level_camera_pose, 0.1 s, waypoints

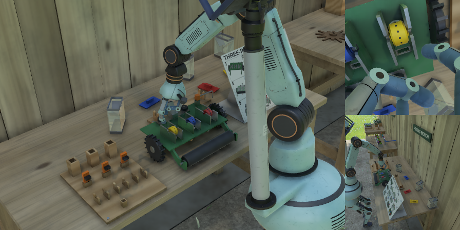R -42 905 1378, -14 99 -5, -99 -13 10, 51, tips 0 28 103, 31 18 147, -31 18 147. Base. Camera 1054, -2 55 84, 100 4 0
R489726594486599495401487510051t500500500i500500500m500500500 B500500500

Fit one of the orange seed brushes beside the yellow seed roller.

R469730581490599501413491549051
